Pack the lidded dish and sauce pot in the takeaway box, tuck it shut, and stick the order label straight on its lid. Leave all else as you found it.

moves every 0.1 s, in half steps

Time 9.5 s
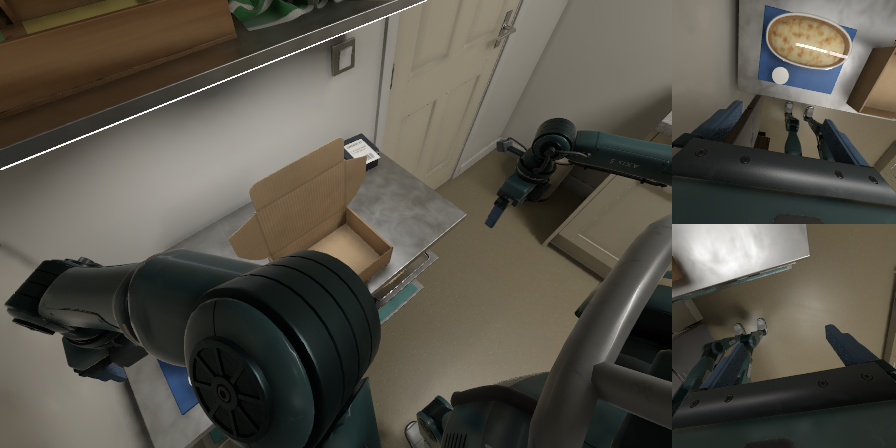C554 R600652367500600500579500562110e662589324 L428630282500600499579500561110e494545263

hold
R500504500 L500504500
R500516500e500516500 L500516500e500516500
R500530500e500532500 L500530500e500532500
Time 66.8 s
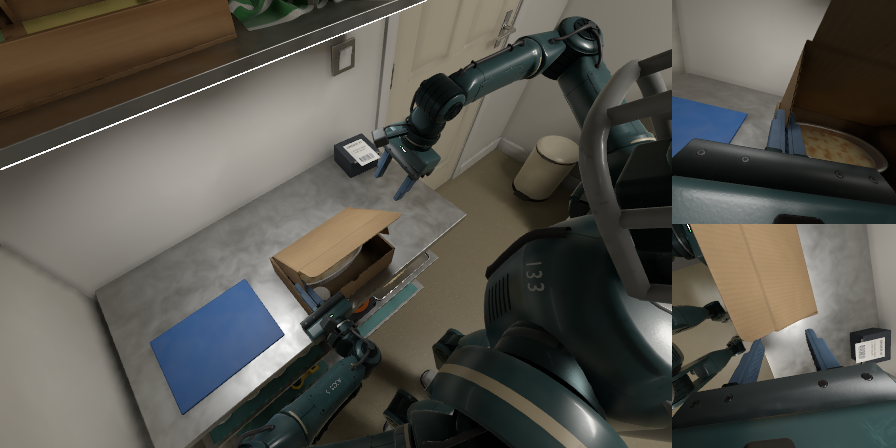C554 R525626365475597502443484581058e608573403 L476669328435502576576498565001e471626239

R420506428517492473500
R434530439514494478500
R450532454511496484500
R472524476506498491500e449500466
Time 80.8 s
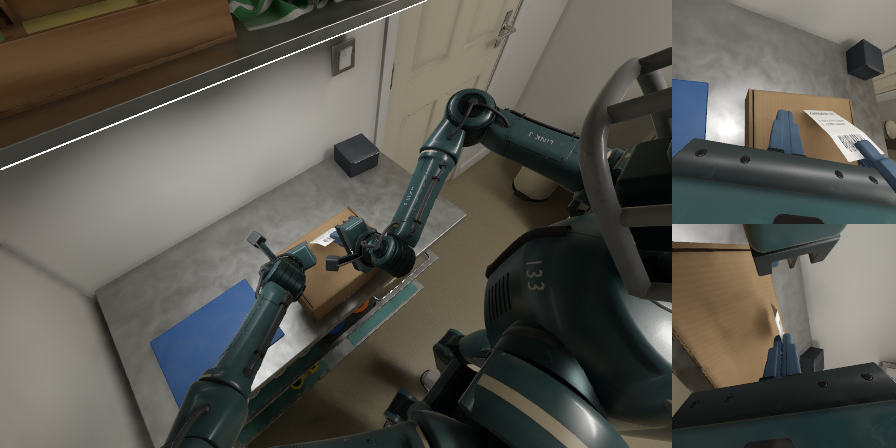C554 R497655353451562561461421548000e562592378 L471662345490572569588474541000e466592240

hold
hold
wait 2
L502502498
L502502498498502500500
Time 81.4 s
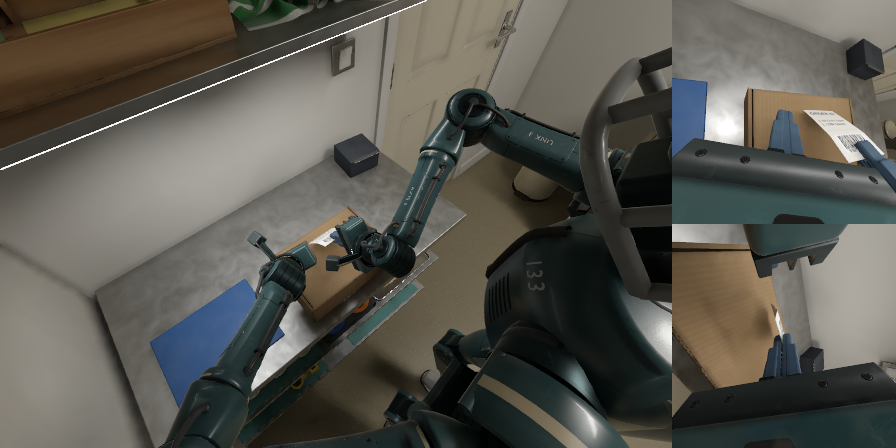C554 R497655353451562561461421548000e562592378 L471663345490572568587473541000e465593240

hold
L500498500500500500500
hold
L500500500
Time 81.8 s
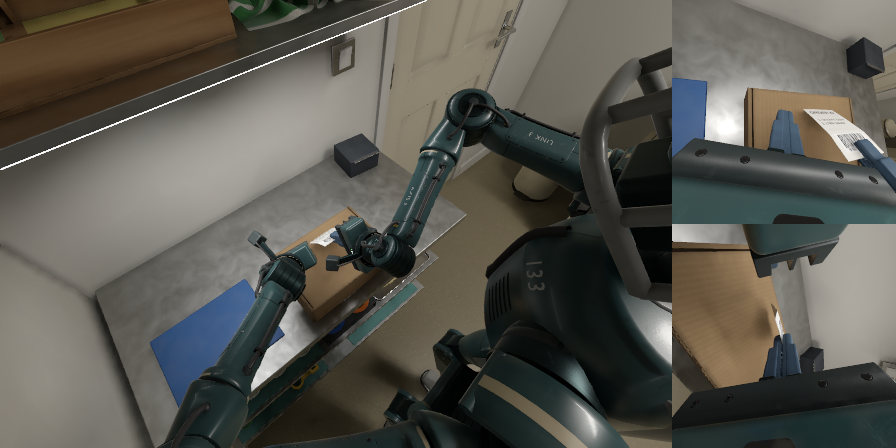C554 R497655353451562561461421548000e562592378 L471663345491573568588473540000e465592240

R500506500 L502500502498500498500
R500514498 L505500507499502496500
R501524496 L511500516493508493500e499490526
R503532493 L520504526490514486500e498486540
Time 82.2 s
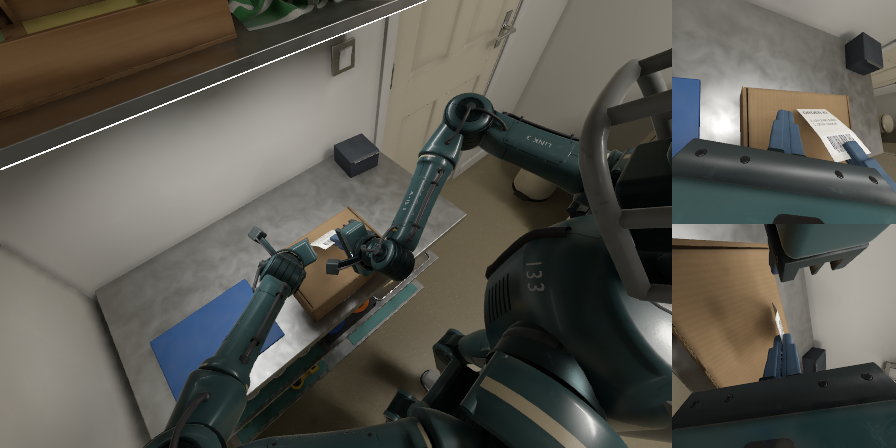C554 R497658352451561561461421548000e561594377 L473663348496575566588471538000e465591243

R511538486502500502500 L530504536486518479500e498488553
R516540481504500503500 L539504544484520477500
R516542479504500503500 L547506543482522474500
R514542482504500503500 L549512540481524472500
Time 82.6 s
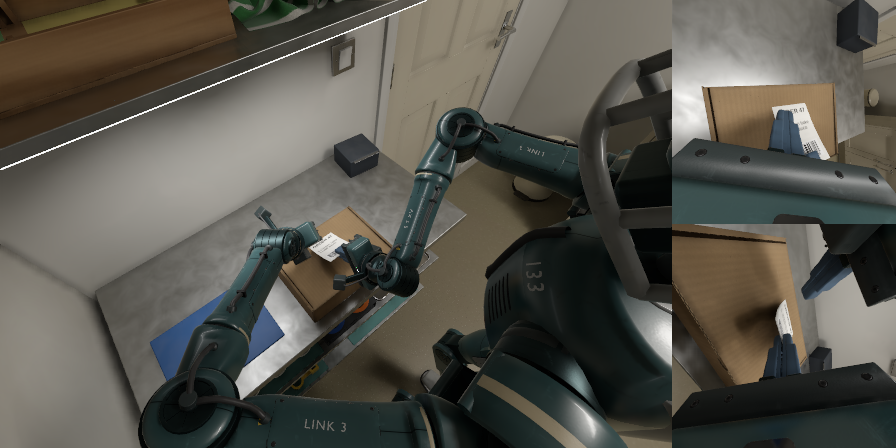C554 R500666349449559563462420546000e559599374 L479664355515581557587462531000e465591255

R510540488504500503500 L549522534483522472500
R508534491504500503500 L544530527486520477500
R505526495 L532538516491514484500
R503520496e496508491 L520542512496508491500e506528532
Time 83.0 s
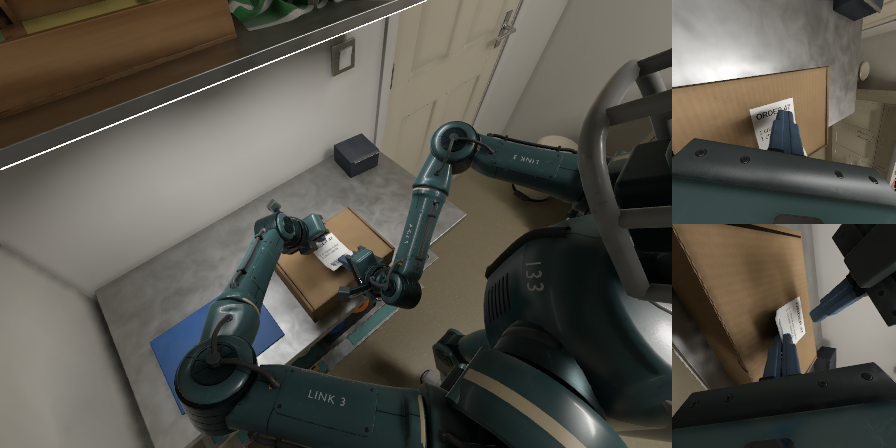C554 R501673347448557564464418544000e558605371 L489671361537582544583450523000e466600266

L509538506
R500502500500500500514 L502528502500500500500
R500498502 L498518498
R497496504 L498508500
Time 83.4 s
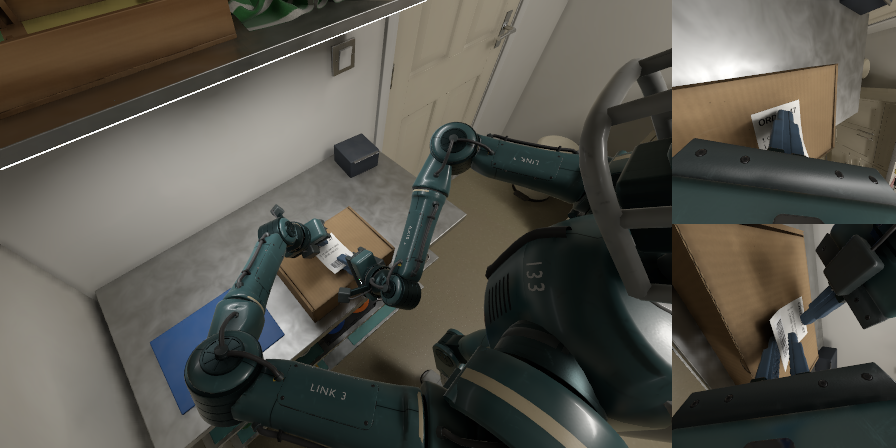C554 R501674347448557564464418544013e557605371 L489676362538581544583449523000e467603268

hold
hold
R500500500
hold
R502500498
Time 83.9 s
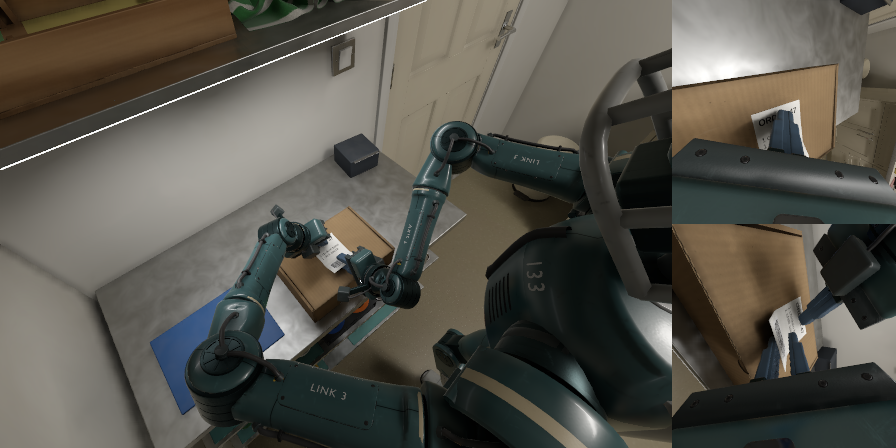C554 R501674347448557564464418544014e557604371 L489676362538581544583449523000e467603268

R508500489495500495500
R519500477488500490500
R529496465481500484500
R533490464477500481500
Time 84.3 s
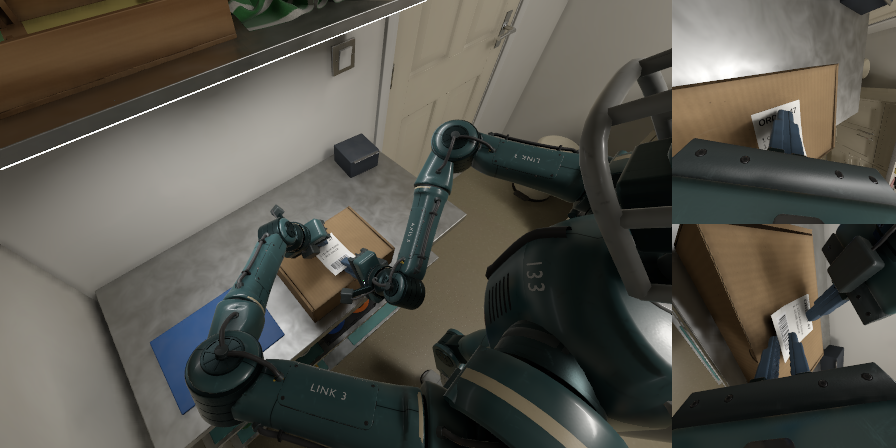C554 R504673344451563560460422549014e558604372 L489676362538581544583449523000e467603268

R531460496475500479500
R526430537475500481500
R522426575477500481500e574440585 L500492498e500500502
R525438596479500482500e588448584 L503482493e498486489
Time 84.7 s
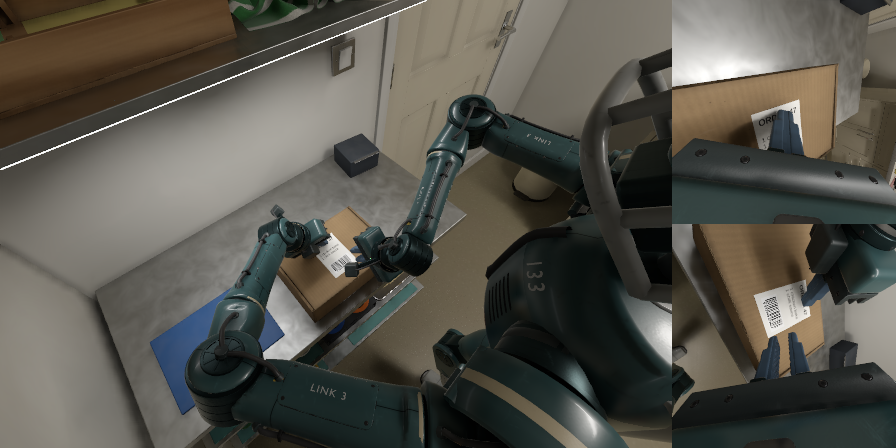C554 R511662348463581546449441562014e568596385 L489676362538582544583449523000e467603268

R529448607484500487500e599458580 L522484472e495476475
R535458606489500494531e601472568 L539496452
R537464605 L534512462
R535474594500500498540 L514524482
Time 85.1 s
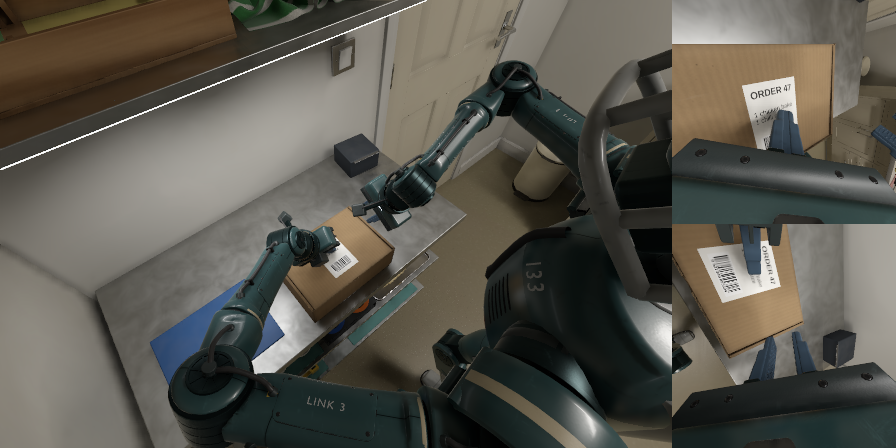C554 R517653368468586539446450567024e589589400 L495674355538581544583449523000e466599262

R527482572502500498540 L503520496
R516488544500502500540 L500506500
R506496520500502500534 L500494500
L503482494
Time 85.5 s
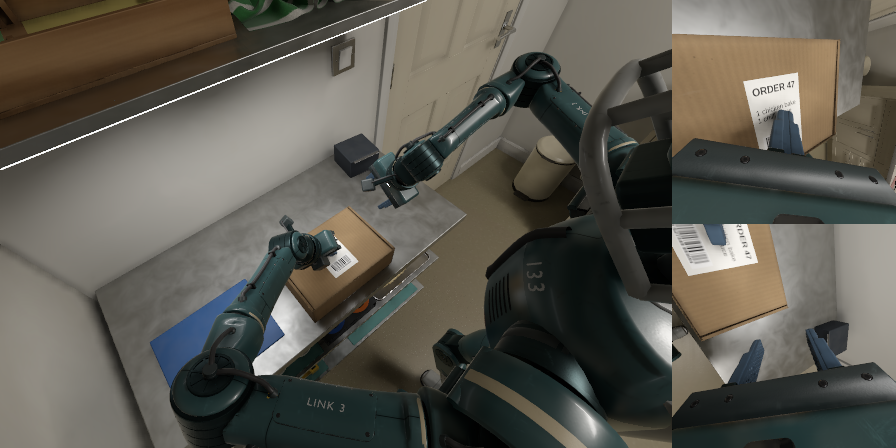C554 R522650381468587539446450567064e599588404 L495676354538581544583449523000e466600262

L521482473
L538494452
L532514459
R500500500 L515526483
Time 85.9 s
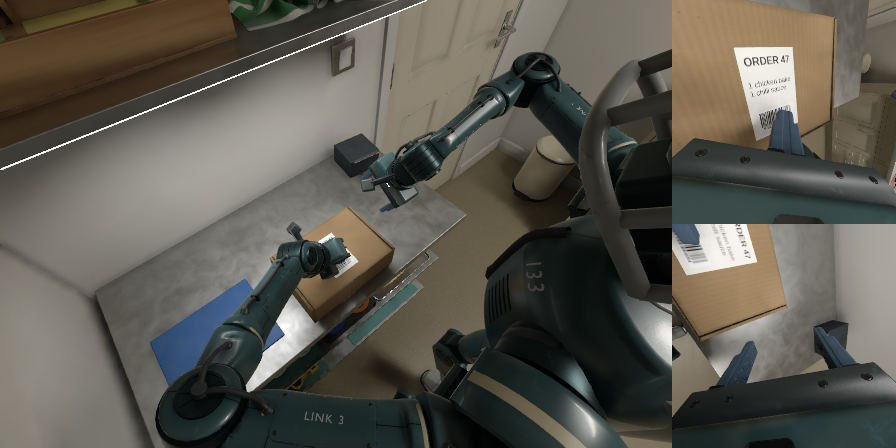C554 R522650381469586539446450567080e598588404 L500674348538581544583449523000e465598257

L505520497
L500508500
hold
hold
L500500498
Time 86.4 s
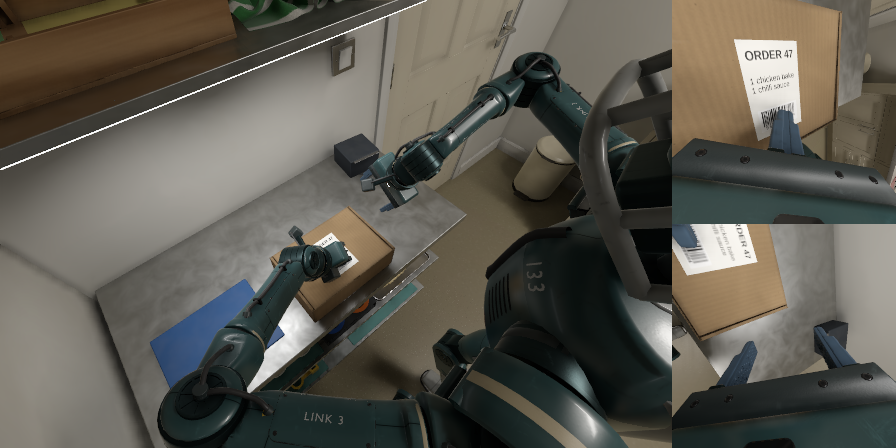C554 R522650381469586539446450567080e598588404 L501676347538581545583449523000e465599257

Re500500500 L497490495e500486498
L482460486
L466430477
L442410461
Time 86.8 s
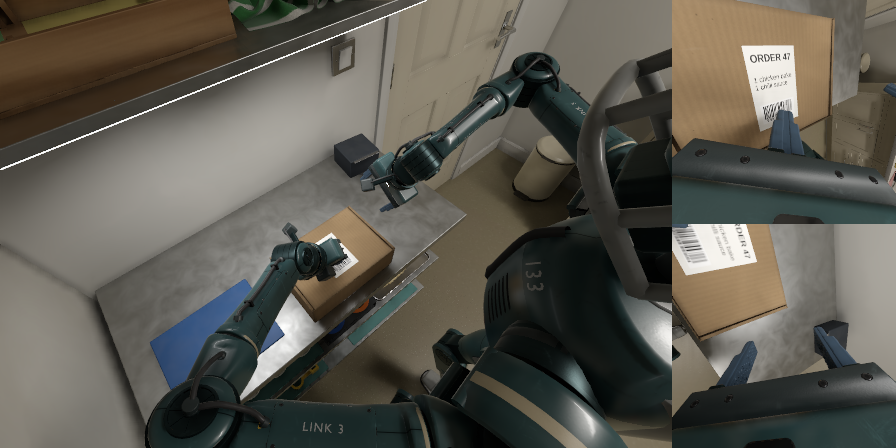C554 R522650381469587539446450567080e598588404 L498669344538581544583449523000e465595252

L428410448500500500540
L428422448500500500540e509478430
L443446459500500500540
L460466474498500500540
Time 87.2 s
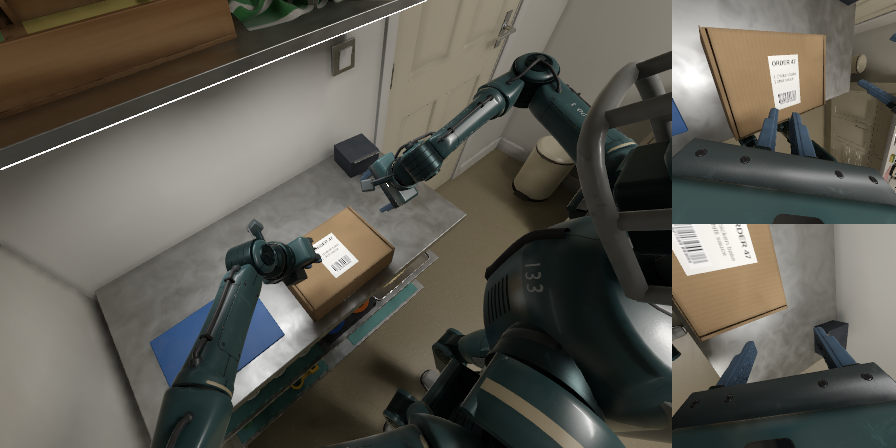C554 R522650381469586539446450567080e598589404 L485654335537581544583449523017e466591237

L480484486498500500540
L493496497500502500540
L498500500500500500540
L500500500500500500500
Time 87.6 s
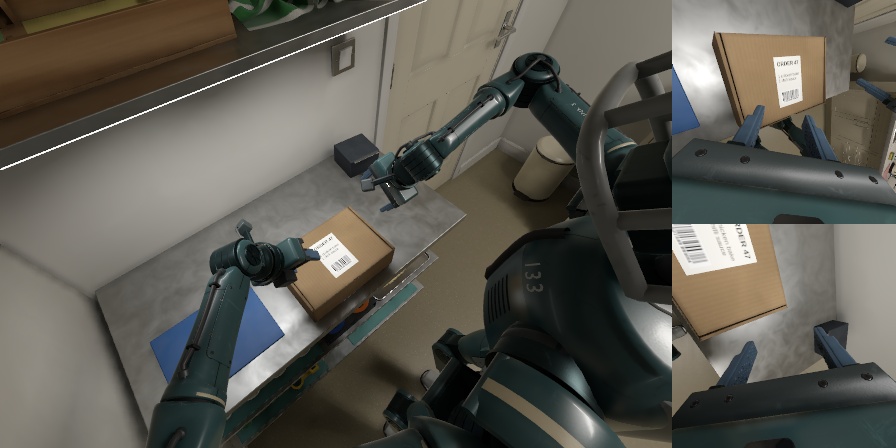C554 R522650381469586539446450567080e598588404 L481651332538582544583449523053e467591235

hold
hold
hold
hold
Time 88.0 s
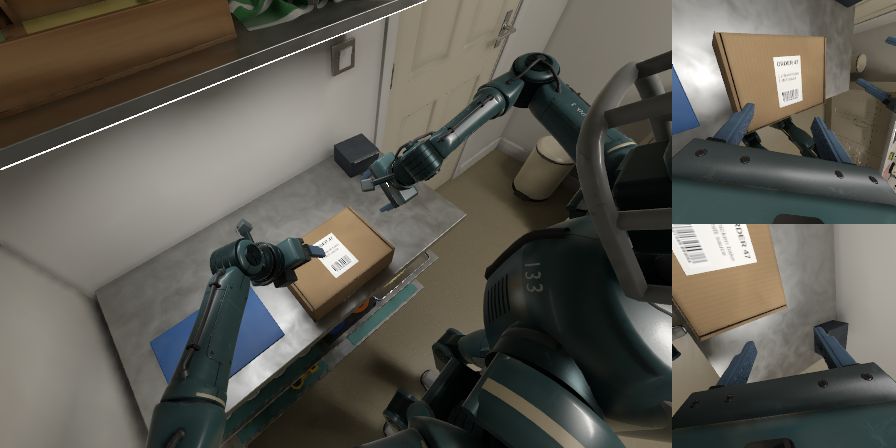C554 R522650381469586539446450567080e598589404 L481651332538582544583449523080e467591235

hold
hold
hold
hold
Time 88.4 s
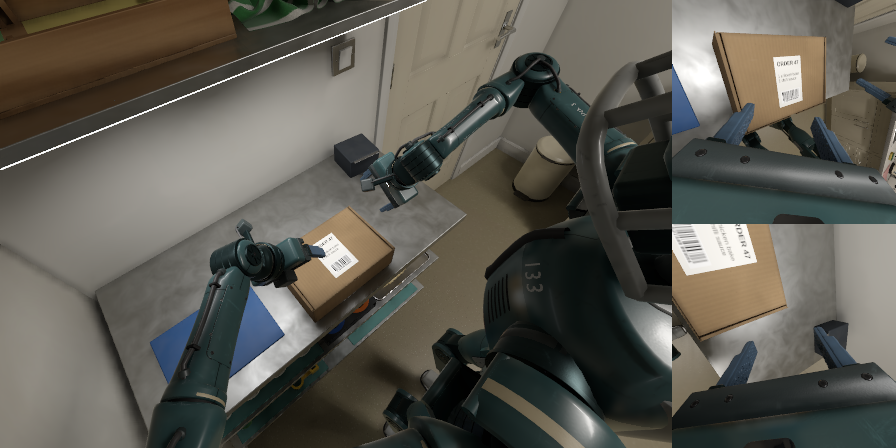C554 R522650381469586539446450567080e598589404 L481651332538582544583449523080e467591235

hold
hold
hold
hold
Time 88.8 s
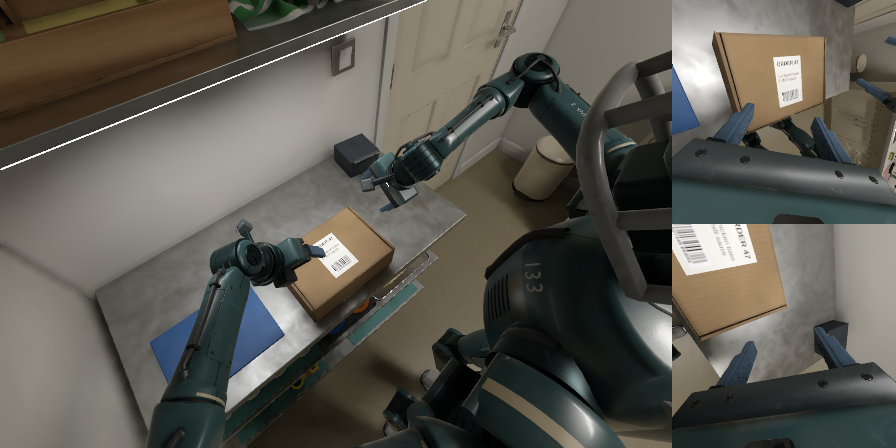C554 R522650381469586539446450567080e598589404 L481651332538582544583449523080e467591235

done
